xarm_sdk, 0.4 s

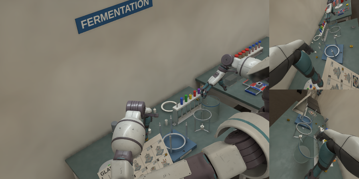R 678 -449 185, -1 0 -100, 32 95 -1, 119, tips 21 -29 142, 30 146 144, 6 146 144. L 610 211 328, 0 1 -100, -67 74 0, 119, tips 21 14 152, 30 -130 154, 6 -130 154. Base. Camera -360 892 1378, 70 -46 -55, -61 -79 -12
right.set_servo_cartesian([677.8, -449.5, 185.1, -179.7, -0.2, 161.6])
right.set_gripper_position(850)
right.move_thumb(21.4, -29.4, 141.9)
right.move_index(29.8, 145.6, 143.7)
right.move_middle(5.7, 146.2, 144.2)
left.set_servo_cartesian([609.6, 211.1, 328.2, 179.9, 0.5, -138.0])
left.set_gripper_position(850)
left.move_thumb(21.5, 13.6, 151.9)
left.move_index(29.9, -129.6, 153.6)
left.move_middle(5.8, -130.1, 154.5)
base.move(0.0, 0.0, 0.0)

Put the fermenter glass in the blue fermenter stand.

right.set_servo_cartesian([674.5, -406.2, 187.3, -180.0, 0.0, 151.3])
right.move_thumb(21.5, -29.1, 142.0)
right.move_index(29.8, 145.8, 143.6)
right.move_middle(5.7, 147.0, 144.5)
left.set_servo_cartesian([609.5, 211.3, 328.5, 179.9, 0.5, -138.0])
